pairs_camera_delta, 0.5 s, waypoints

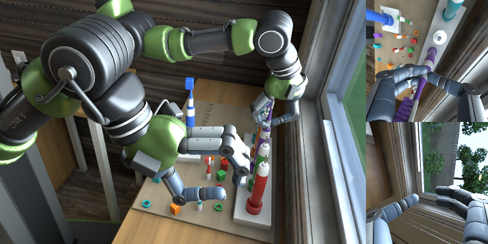R 67 83 364, 88 47 10, 43 -69 -58, 29, tips 0 -24 129, 12 23 131, -12 23 131. L 215 11 710, -18 83 53, 98 14 12, 0, tips 0 7 127, 12 -7 129, -12 -11 131. Base. Camera 623, 1 -80 -60

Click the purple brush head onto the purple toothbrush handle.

R: position x=-2 y=-1 z=-1 rotation rx=-0.1 ry=+0.0 rz=-0.1 grip=+1 thumb thumb_x=+0 thumb_y=+0 thumb_z=+0 index index_x=+0 index_y=+0 index_z=+0 middle middle_x=+0 middle_y=+0 middle_z=+0 | L: position x=-1 y=-4 z=-4 rotation rx=+0.0 ry=+0.0 rz=+0.1 thumb thumb_x=+0 thumb_y=-5 thumb_z=-3 index index_x=+0 index_y=+3 index_z=-2 middle middle_x=+0 middle_y=+8 middle_z=-5 | base forward=+0 left=+0 turn_left=+0.0
